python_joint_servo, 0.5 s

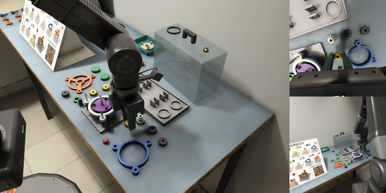R joints 3 37 98 0 45 -15, 497 -92 46, 0 0 -100, 19 -98 0, 25. Torso joints 458. Base. Camera 407 -542 567, 22 70 -68, 95 -31 -1
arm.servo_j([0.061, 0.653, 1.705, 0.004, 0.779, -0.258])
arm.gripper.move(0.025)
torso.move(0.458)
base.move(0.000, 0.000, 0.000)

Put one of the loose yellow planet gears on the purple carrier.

arm.servo_j([-0.019, 0.460, 1.733, 0.004, 0.949, 0.792])
arm.gripper.move(0.000)
